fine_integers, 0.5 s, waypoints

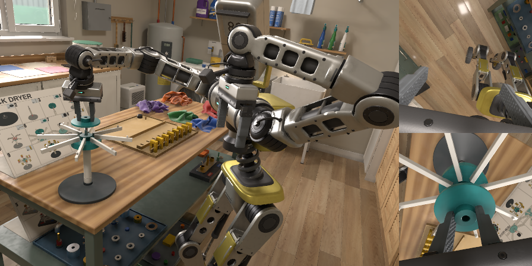R 541 -114 279, -4 -24 -97, 99 -14 0, 31. L 199 277 388, 0 0 -100, 0 -100 0, 110. Base. Camera 478 857 631, -31 -88 -37, -95 29 11
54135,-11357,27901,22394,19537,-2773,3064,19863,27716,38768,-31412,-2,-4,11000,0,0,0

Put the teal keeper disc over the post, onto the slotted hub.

54245,-11352,26944,22389,19537,-2727,2070,19861,27697,38772,-31417,-3,-2,11000,0,-1,0
